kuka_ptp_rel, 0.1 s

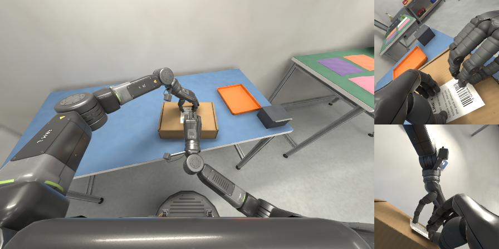R joints 9 11 -54 108 103 55 -101, 461 -4 916, 87 1 -49, 49 1 87, 16, tips 14 31 124, 21 62 125, 4 63 125, -12 63 122, -27 66 109. L joints 78 18 -84 64 -75 59 132, 543 -5 898, 0 0 -100, -7 100 0, 39, tips 15 -20 124, 21 -75 125, 4 -74 124, -12 -76 121, -27 -78 110. Torso joints 309. Base. Head 0 52. Camera 79 1 1392, 60 0 -80, 0 -100 0

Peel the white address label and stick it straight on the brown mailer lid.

R: GRIP(15.8)
R: SET_thumb({thumb_x 1.1, thumb_y -0.4, thumb_z 0.2})
L: PTP_REL {A1 0.01, A2 0.02, A3 -0.01, A4 0.06, A5 -0.02, A6 -0.02, A7 0.05}
L: GRIP(23.6)
